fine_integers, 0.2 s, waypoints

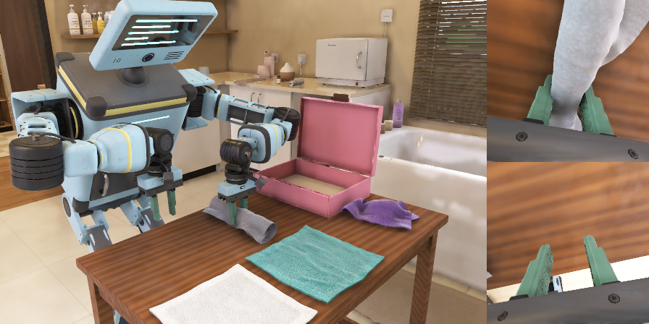R 341 -61 805, 0 3 -100, -6 -100 -3, 38. L 416 145 743, 0 0 -100, -4 -100 0, 28. Base. Camera 1246 -604 1287, -69 65 -31, 69 72 -3
34080,-6052,80543,-31096,924,19,3794,41593,14513,74271,-31390,685,23,2778,0,0,0

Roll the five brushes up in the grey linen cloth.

34077,-6056,80548,-31095,924,19,3794,41593,14513,74871,-31390,681,24,2324,0,4,0
